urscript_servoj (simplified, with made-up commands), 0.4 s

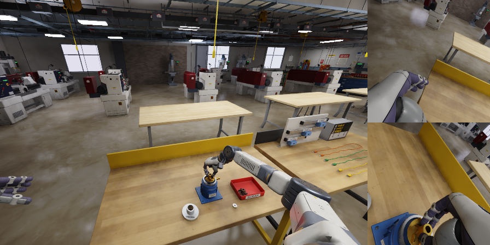R joints 27 63 -26 66 87 -52 -35, 565 -553 1022, 0 0 -100, 96 29 0, 12, tips 15 32 124, 24 58 125, 6 61 125, -10 43 56, -22 41 51. L joints 43 18 -3 107 48 -92 60, 612 143 1314, 9 -81 -58, -97 -20 14, 96, tips 15 12 123, 21 -106 124, 4 -106 125, -13 -107 122, -28 -104 102. Torso joints 897. Base. Camera 126 -53 1644, 75 -53 -40, -57 -82 0
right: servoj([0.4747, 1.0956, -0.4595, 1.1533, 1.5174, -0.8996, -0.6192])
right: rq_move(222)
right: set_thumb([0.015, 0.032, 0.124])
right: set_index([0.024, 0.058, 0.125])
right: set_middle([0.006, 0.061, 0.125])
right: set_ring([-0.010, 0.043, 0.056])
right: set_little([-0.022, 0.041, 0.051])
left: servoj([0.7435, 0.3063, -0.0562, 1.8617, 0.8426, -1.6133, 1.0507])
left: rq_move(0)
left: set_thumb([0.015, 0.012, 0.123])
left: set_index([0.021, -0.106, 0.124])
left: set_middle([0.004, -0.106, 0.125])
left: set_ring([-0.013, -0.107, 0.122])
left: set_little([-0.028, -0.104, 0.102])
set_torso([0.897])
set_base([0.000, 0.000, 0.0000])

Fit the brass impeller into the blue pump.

right: servoj([0.4682, 1.0796, -0.4602, 1.1350, 1.5158, -0.8868, -0.6362])
right: rq_move(255)
right: set_thumb([0.017, 0.052, 0.117])
right: set_index([0.022, 0.050, 0.123])
right: set_middle([0.006, 0.050, 0.119])
right: set_little([-0.021, 0.041, 0.051])
set_base([0.000, 0.000, 0.0003])
